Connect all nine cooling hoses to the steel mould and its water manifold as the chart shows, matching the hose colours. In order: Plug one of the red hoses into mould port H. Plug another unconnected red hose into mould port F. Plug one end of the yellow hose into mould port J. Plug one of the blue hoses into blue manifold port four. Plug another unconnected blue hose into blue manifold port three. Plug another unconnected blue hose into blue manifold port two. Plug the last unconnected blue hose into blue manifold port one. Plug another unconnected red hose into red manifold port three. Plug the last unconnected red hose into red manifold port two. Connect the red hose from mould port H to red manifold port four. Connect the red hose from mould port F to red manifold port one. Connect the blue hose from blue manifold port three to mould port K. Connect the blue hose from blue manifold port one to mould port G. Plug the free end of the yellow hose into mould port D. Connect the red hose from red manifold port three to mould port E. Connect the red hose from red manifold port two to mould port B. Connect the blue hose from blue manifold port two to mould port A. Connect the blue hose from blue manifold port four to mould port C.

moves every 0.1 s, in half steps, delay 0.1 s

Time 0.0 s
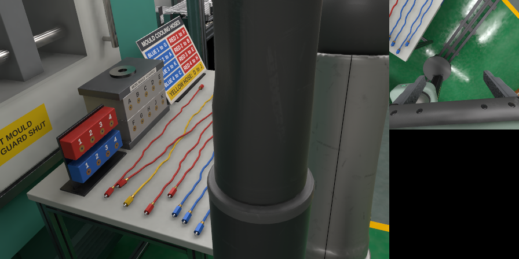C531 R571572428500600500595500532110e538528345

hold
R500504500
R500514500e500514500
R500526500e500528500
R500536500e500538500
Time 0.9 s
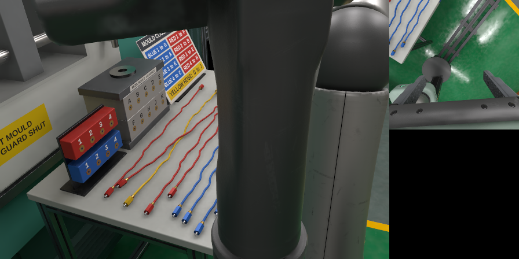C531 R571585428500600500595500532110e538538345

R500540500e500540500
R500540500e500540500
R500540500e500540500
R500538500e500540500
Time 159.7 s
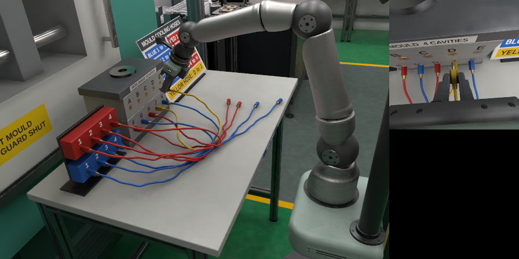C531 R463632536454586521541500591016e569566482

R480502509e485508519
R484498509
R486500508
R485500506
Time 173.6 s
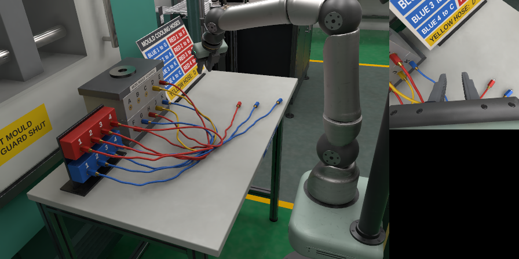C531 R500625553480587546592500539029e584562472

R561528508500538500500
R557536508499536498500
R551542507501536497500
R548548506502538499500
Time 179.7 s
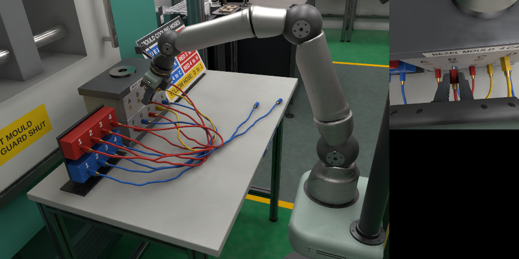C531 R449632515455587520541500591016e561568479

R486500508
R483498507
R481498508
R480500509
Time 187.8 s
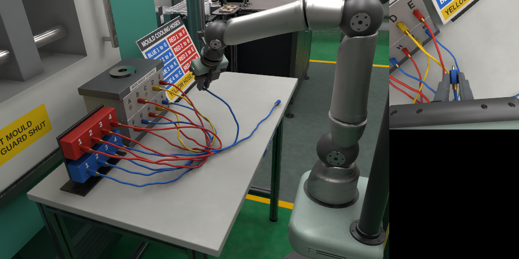C531 R496627524477587544589499547016e593562466

R413490444501462502500
R413494444500462500500
R412498445500462500500
R412502445500462500500
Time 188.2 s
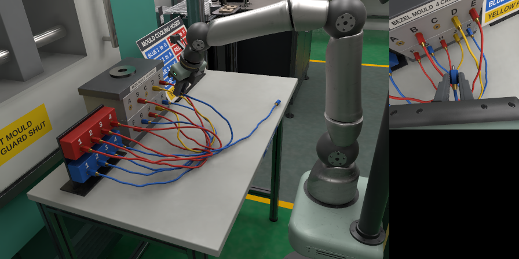C531 R477625512465587536571500570016e584562468

R412508450498464501500
R414518462499466503500
R421526476501468502500
R439528496500480500500
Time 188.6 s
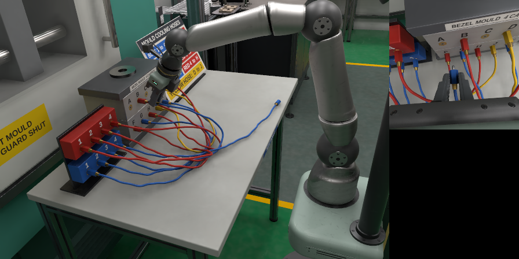C531 R455628501456587523546500589016e571564471

R460526510
R480516509
hold
hold
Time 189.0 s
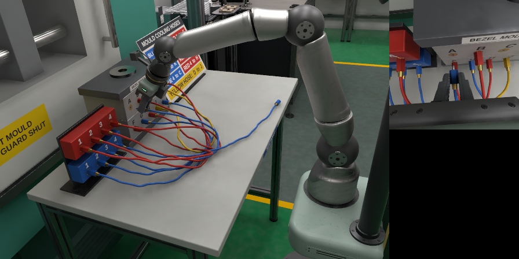C531 R447632502455587521541500591016e562567474

hold
R491500505
R482498509
R479500511
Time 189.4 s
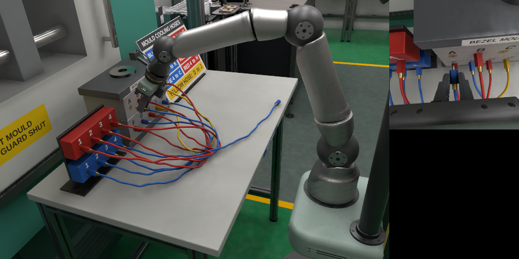C531 R446632502455587521541500591016e561567475

R481498508
R483500507
R485500506
R485498506
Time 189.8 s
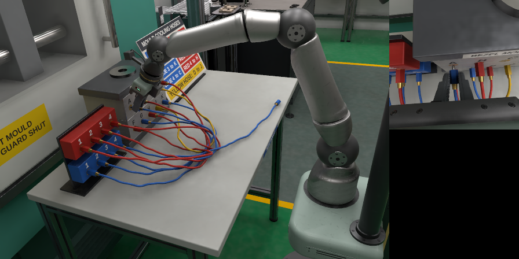C531 R442632504455587521541500591016e557569476

R485498506
R483498507
R481500508
R481500508
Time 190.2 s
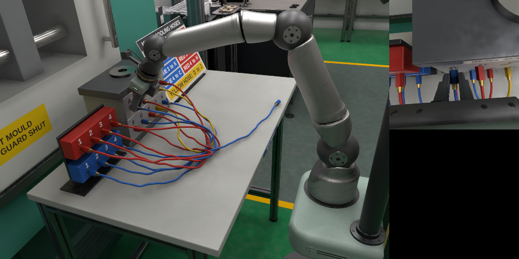C531 R440632505456588520542500591016e555570477

R485498506
R487498505
R490498503
R494498501
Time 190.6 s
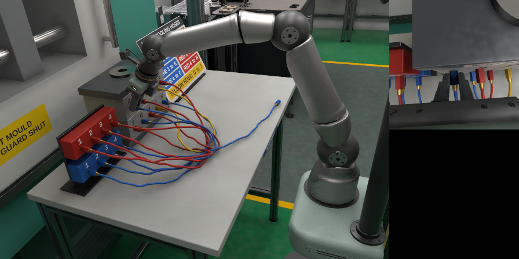C531 R440632505456588520542500591016e554571477

R498498501
R500498500
R504498498
hold
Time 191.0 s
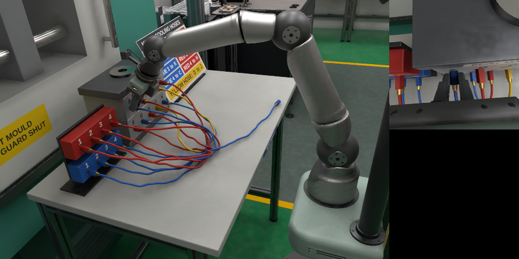C531 R440632505455587521541500591016e554570477

hold
R500500500
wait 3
R500500500500500500515
R500500500500500500513
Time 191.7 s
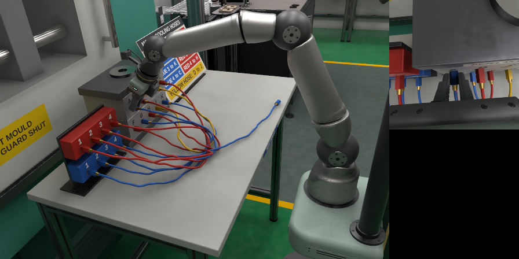C531 R440632505455587521541500591016e555570477

hold
hold
R505492497
R519470492500504500500
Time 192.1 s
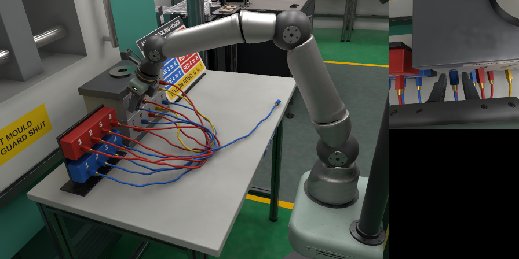C531 R440632505455587521541500591029e555570477

R537456494500510500500
R560458506500522500500
R580470523500530500500
R593486534500534500500
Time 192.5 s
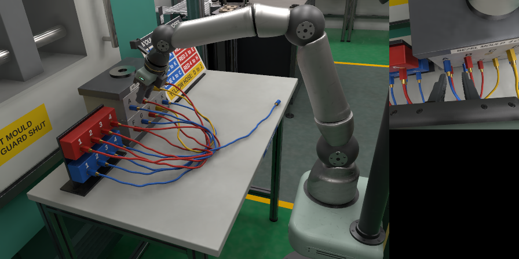C531 R448624505457587525549500587029e562567474

R597498541500536500500
R598502543500536500500
R599500545500536500500
R596502544499536498500
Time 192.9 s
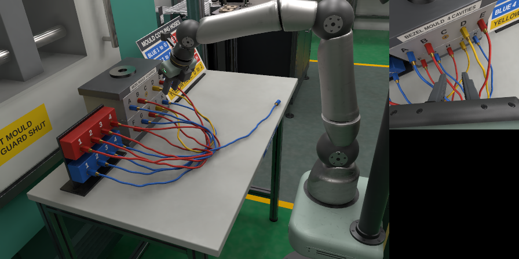C531 R472623515465586537573501568029e577563470

R596502544499536498500
R598502543499534498500
R598500543500534500500
R599502545502536499500
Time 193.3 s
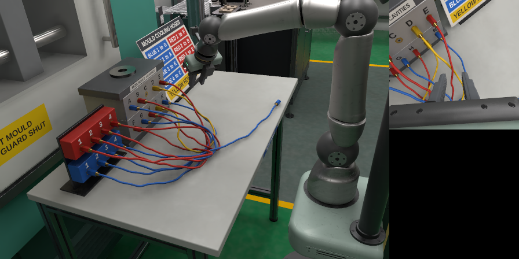C531 R491623523475587543587501550029e590562467

R598502543501536497500
R598500543499536498500
R598500543500536500500
R598502543500536500500
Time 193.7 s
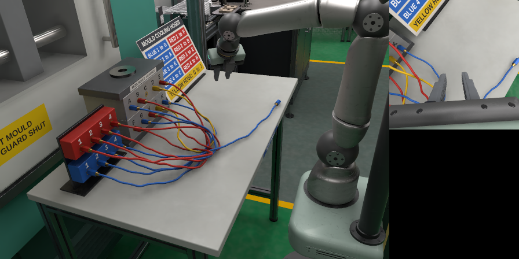C531 R513623533488587548597500524029e600562463

R596504544499536498500
R597508541499534498500
R596516539502534499500
R592530539502536499500
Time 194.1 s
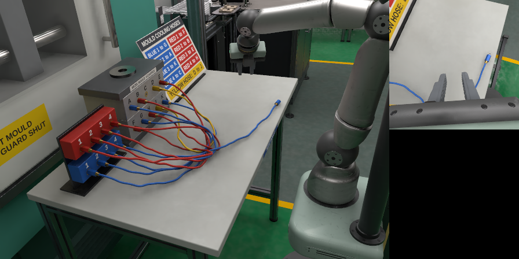C531 R537625543502587550600501494029e606563459

R584544539499536498500
R577560534499534498500
R567572528500534500500
R555578523500534500500
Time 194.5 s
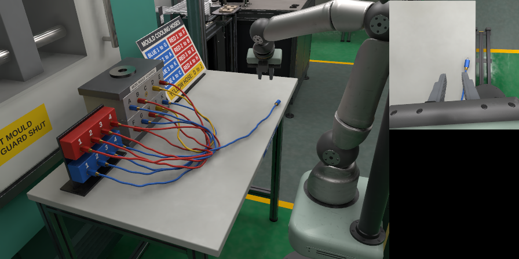C531 R555636551516587547595500468029e606563458

R544572519500530500500
R533556514502522499500
R522536507502514499500
R510516502500506500500
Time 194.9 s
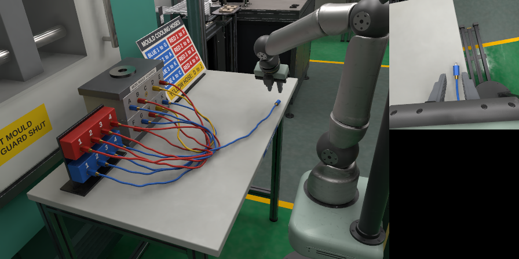C531 R564650555526586543586500449029e599562463

R503504501
hold
hold
R505516509500502500500
R509534516
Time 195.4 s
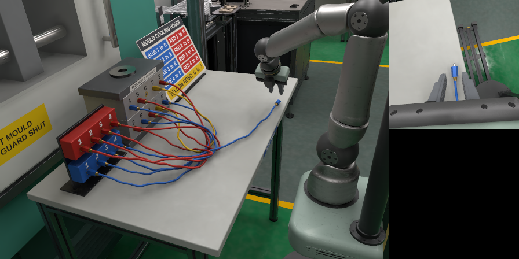C531 R565651555526587543585500448029e598562464

R509546516500502500500
R507546510500504500500
R505542504
R501532502
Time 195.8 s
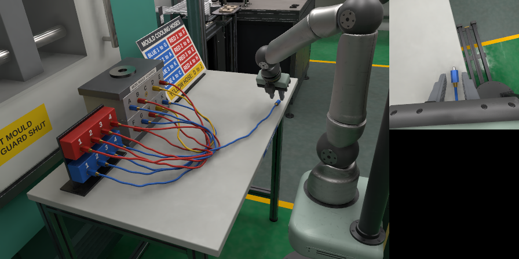C531 R567660558527587542584500446029e593562469

R500518500
R500508500
hold
hold
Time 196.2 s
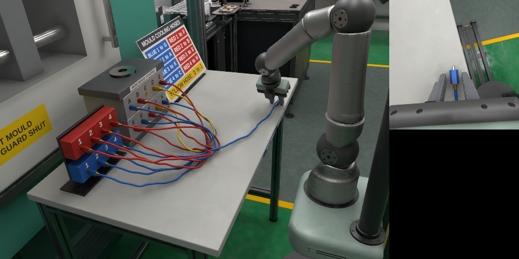C531 R567665558527587542584500445029e590562471

R500500500500500500471
hold
hold
hold
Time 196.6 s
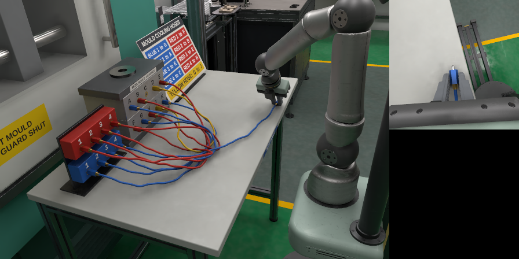C531 R567665558527587542584500445016e590562471

R499496498
R495476498500496500500
R489452497500490500500
R484430495500478500500
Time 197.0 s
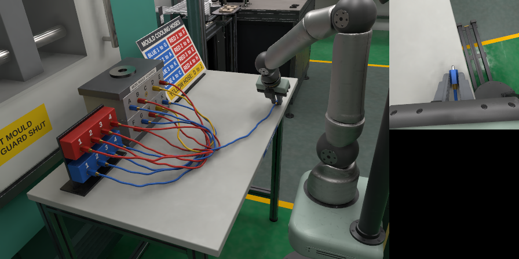C531 R567663558527587542585500447016e592562470

R477416494500468500500
R468414490500464500500
R456422485500464500500
R440436478500464500500
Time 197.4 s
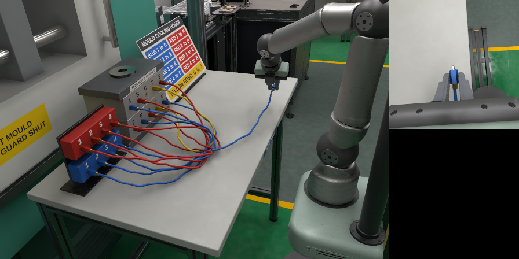C531 R561646556517587547594500466016e602563461

R427452473500464500500
R418466469500464500500
R414476467500462500500
R413482465500462500500
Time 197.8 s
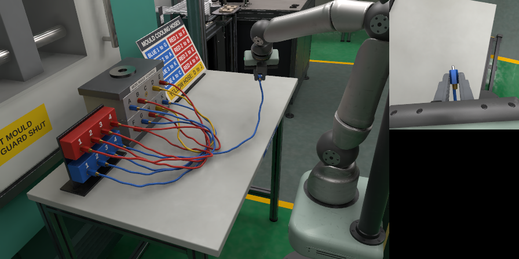C531 R546634551504587550600500493016e606563459

R411482466498464501500
R411482466498464501500
R413480465501462502500
R413482465501462502500
